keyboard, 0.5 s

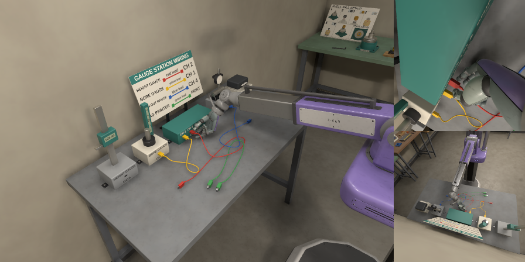R -59 816 1141, -84 15 -52, 6 98 18, 24, tips 16 42 121, 21 80 123, -2 84 125, -8 25 75, -19 28 73. Base. Camera 1720, -4 58 81, 100 6 0

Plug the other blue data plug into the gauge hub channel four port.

> d76 r38 w27 i5 e7 l15 x2 middle 8 -5 -2
